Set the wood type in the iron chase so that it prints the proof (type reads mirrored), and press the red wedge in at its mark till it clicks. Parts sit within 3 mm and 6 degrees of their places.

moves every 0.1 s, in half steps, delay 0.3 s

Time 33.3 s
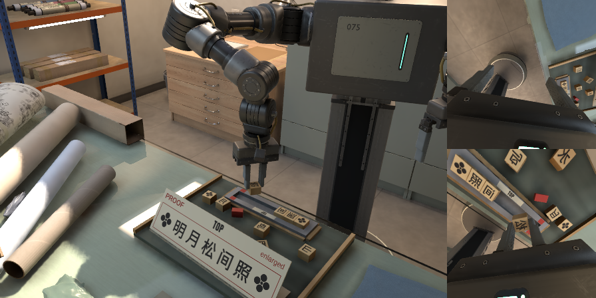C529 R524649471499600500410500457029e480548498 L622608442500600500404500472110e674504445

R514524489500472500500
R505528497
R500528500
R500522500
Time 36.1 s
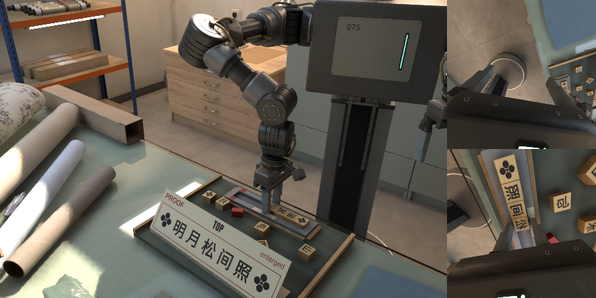C529 R532660465500600499436500423038e488556489 L621608442500600500404500472110e674504445

R403474523502510500500
R375490530502512500500
R372504531500512500500e427510589
R399516526500508500500e447524570
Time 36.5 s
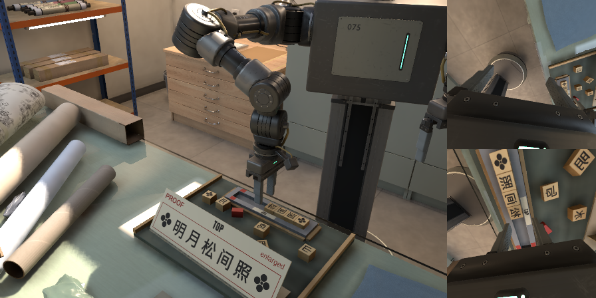C529 R525653466500600500435500424044e484551494 L622608442500600500404500472110e674504445

R436520517500506502500
R471516507
R490512502
hold
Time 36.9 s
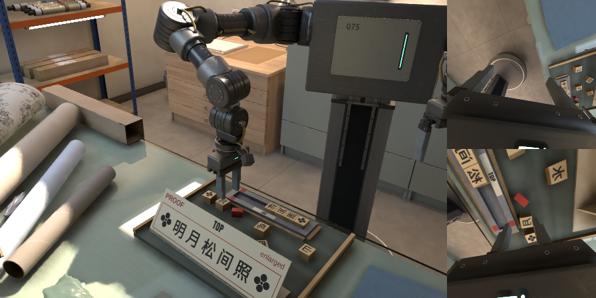C529 R502654472501600500430501429044e470552510 L621608443500600500404501472110e674504444

R500502500
hold
hold
hold
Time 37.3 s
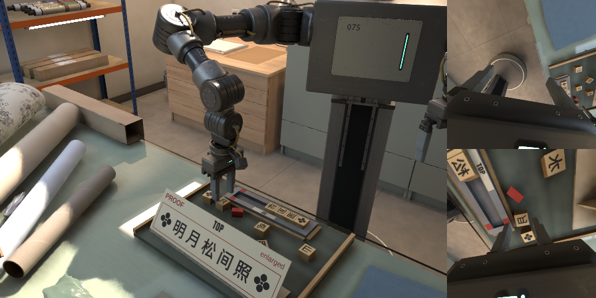C529 R500656472500600500429500429044e468554512 L622608442500600500404500472110e674504445

R501512498500502498500
R501526496500504498500
R501530498
R501524498
R500512500
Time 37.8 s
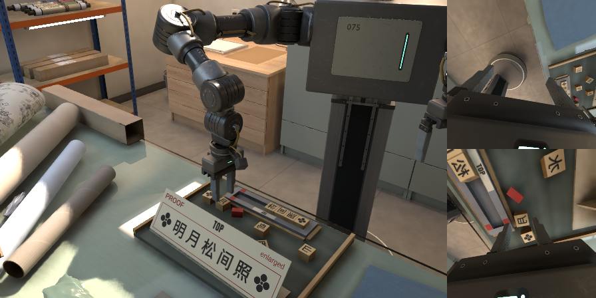C529 R500657472500600500429500430044e468555512 L622608442500600500404500472110e674504445

hold
R500500502
hold
hold
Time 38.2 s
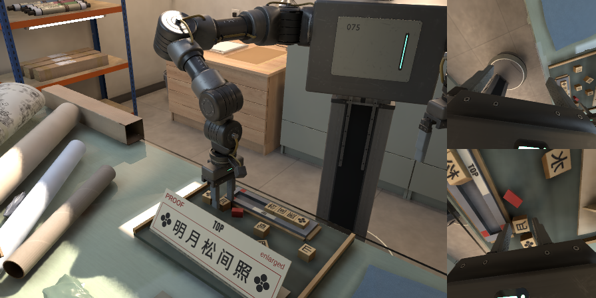C529 R500662472500600500428501431044e469558511 L621608442500600500404500472110e674504445

R500500500500500500476
hold
hold
hold
R500494500
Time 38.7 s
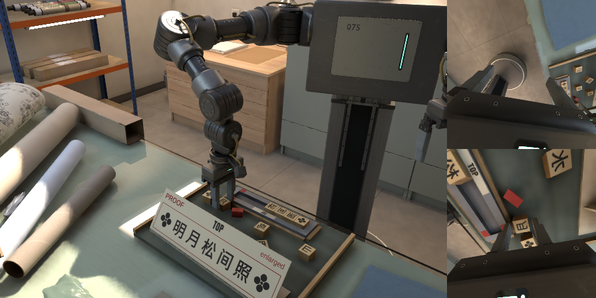C529 R500662472500600500428500431039e468558511 L621608442500600500404500472110e674504445

R502486500
R502472500
R500458500
R500452500500502500500
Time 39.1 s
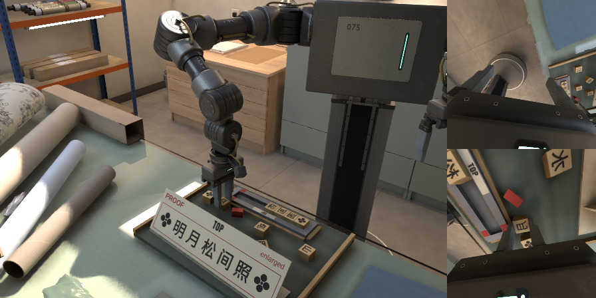C529 R500662472500600500428501431029e468558511 L621608442500600500404500472110e674504445

R502454501500506500500
R506464501500520500500
R510478500500538500500
R518490498500560500500
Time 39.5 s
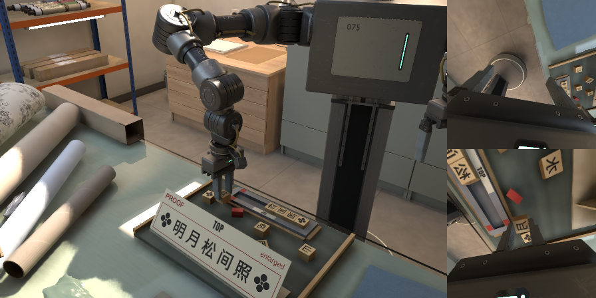C529 R500654472500600500428500431029e468554513 L621608442500600500404500472110e674504445

R524498498500580500500e509502486
R528500497500594500500e510502483
R530500497500602500500
R531500499500606500500
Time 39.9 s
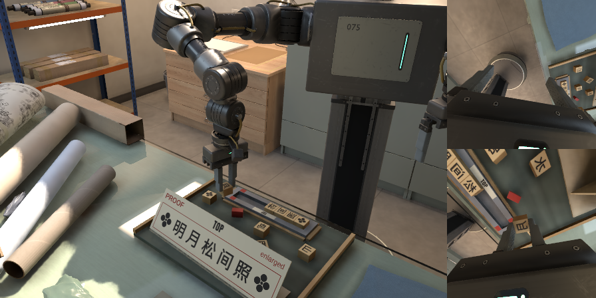C529 R502649472500600500413500451029e468551513 L621608442500600500404500472110e674504445

R531500499500606500500
R531500499500606500500
R530500497500606500500e512506481
R531500499500606500500e512502481
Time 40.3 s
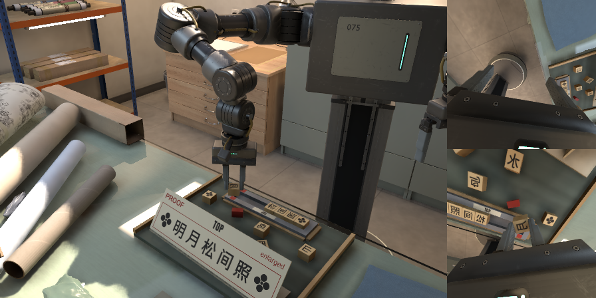C529 R508649471500600499402500518029e470553510 L622608442500600500404500472110e674505445

R531500499500608498500
R531500499500608498500
R531500499500606500500e517498477
R531500499500604500500e521484475
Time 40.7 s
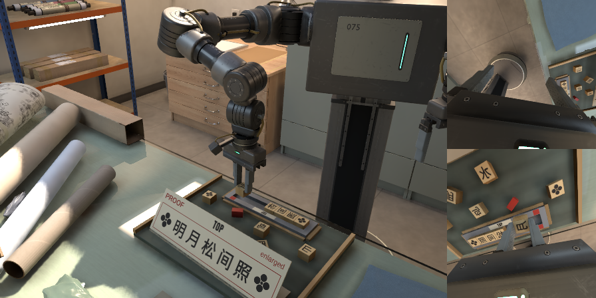C529 R514649471500600500439500579029e472555506 L621608442500600500404500472110e674504444

R531498499500602500500e519486477
R528500497500592498500
R520502499502576500500
R512508499502554500500
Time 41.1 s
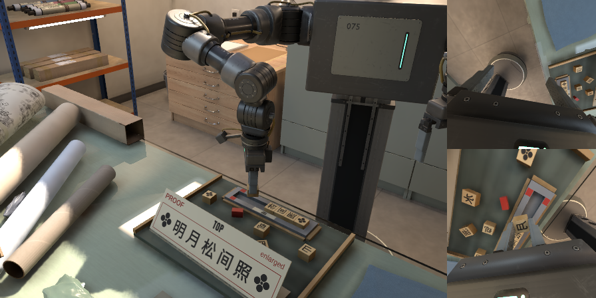C529 R520649471500600499508501600029e475555502 L621608442500600500404501472110e674504444

R508516500500532500500
R504524501498514500500
R502528500
R500526500
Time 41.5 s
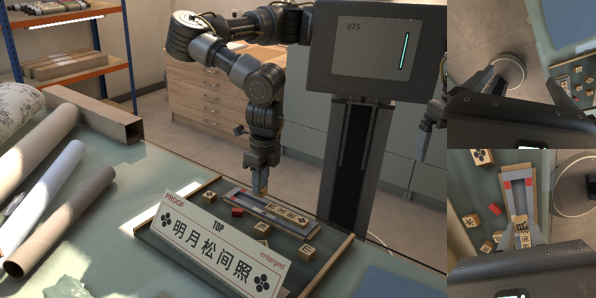C529 R525650470500600500559500581029e478556499 L621608442500600500404500472110e674504444

R500522500
R500512500
hold
hold
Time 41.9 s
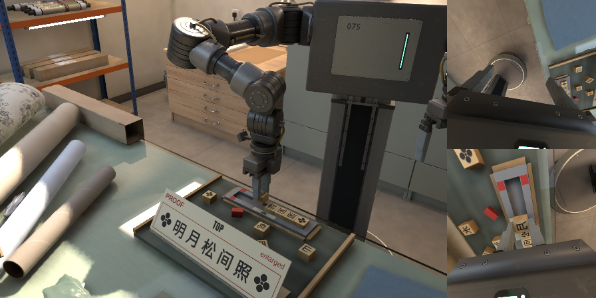C529 R525655470499600500564501577029e479560498 L622608442500600500404500472110e674504444

R500502500
R502506500
R504508499502500500500
R503510497
R503510497
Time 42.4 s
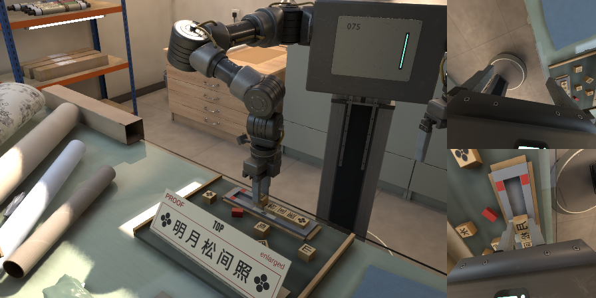C529 R525657470500600499564501577029e479561498 L622608442500600500404500472110e674504444

R503512497
R503510497
R503508497
R502506500500500500510
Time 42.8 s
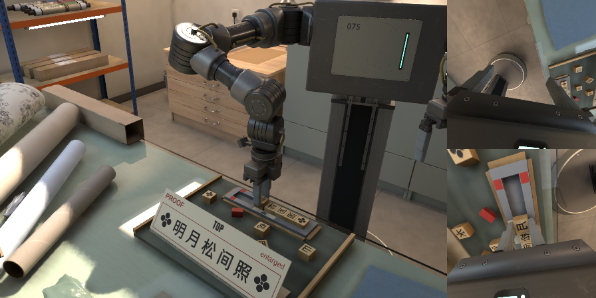C529 R526659470500600500564500577029e480563497 L622608442500600500404500472110e674504444

R502504500500502500509
hold
hold
hold
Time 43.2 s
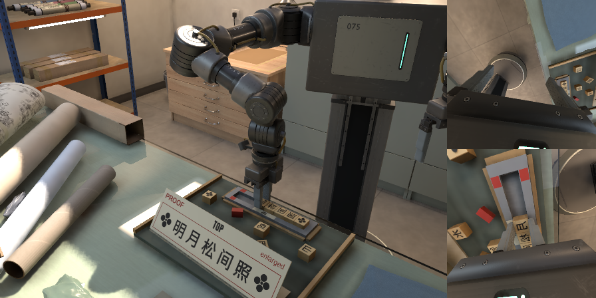C529 R527661469500600500563500577029e480564496 L621608442500600500404500472110e674504444

hold
R500490500
R500480500
R500468500500498500500e496472501
R500462500500496500506e497468503
R498464492500486500500e500466500
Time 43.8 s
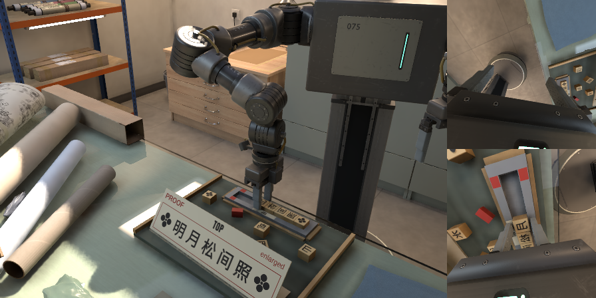C529 R527660469500600500564500577038e480564496 L621608442500600500404500472110e674504444

R498474482500470500500e503478497
R498486467500446500500e510484489
R496496456500424500500e517488484
R495498446500410500500e524486478
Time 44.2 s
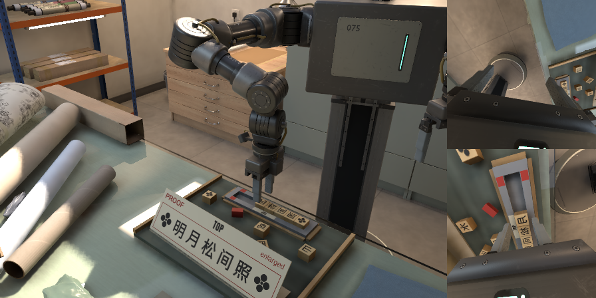C529 R527654469500600500561500579044e480558497 L622608442500600500404500472110e674505445

R495500444500404500500e529486475
R495498444500400500500
R494498442498398500500
R494500442498398500500
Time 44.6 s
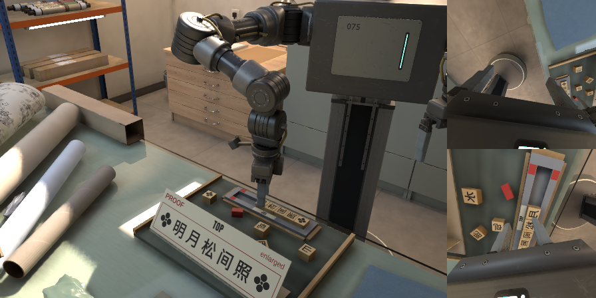C529 R526652461500600500518500598044e483555494 L621608442500600500404500472110e674504444

R494500442498400500500
R494500442500400500500e541482472
R494500442500400500500e544480471
R494498442498400500500
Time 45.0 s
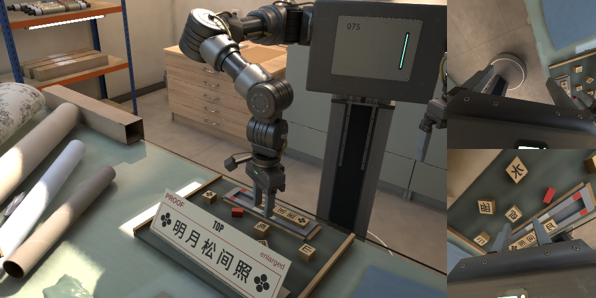C529 R525652449500600500450500587044e489553489 L622608442500600500404500472110e674504444

R495498446498406500500e536500477
R495502454498420500500e530508480
R496510466500440500500e523518484
R497516480500462500500e512522491
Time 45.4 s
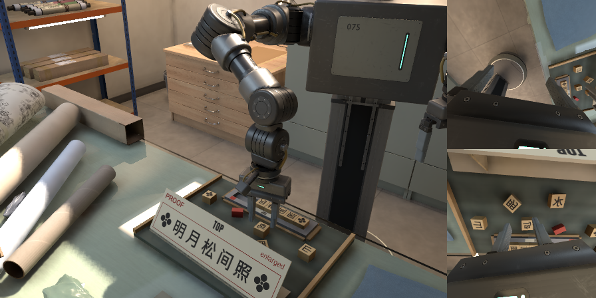C529 R524652437500600500406500535044e498549483 L622608442500600500404500472110e674504445

R500520492500482500500e505524495
R500518498e500520498
R500512500
R500508500
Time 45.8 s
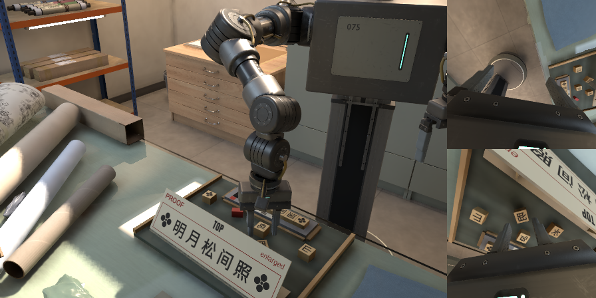C529 R523654430501600500400501491044e503552480 L621608442500600500404500472110e674504445

hold
hold
hold
R500512498
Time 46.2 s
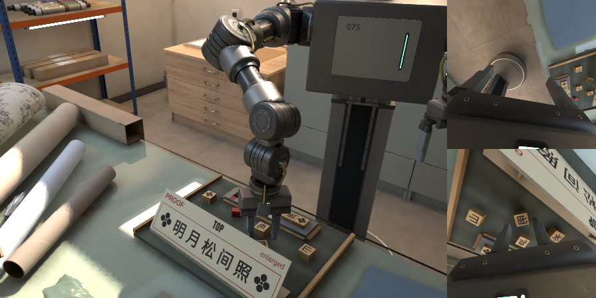C529 R523656429500600500401500489044e503555479 L621608442500600500404500472110e674504445

R499526496499498502500
R500532498
R500526500500500500500
R500514500
hold
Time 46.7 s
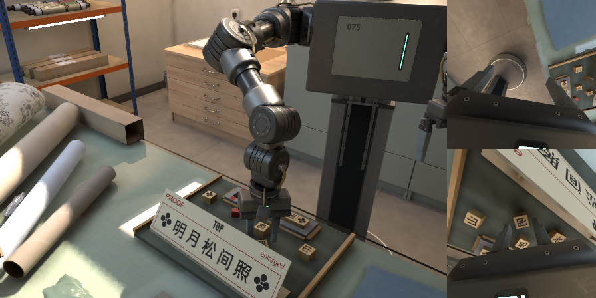C529 R523659429500600500401500489044e504557479 L622608442500600500404500472110e674504445

hold
hold
R500500500500500500476
hold
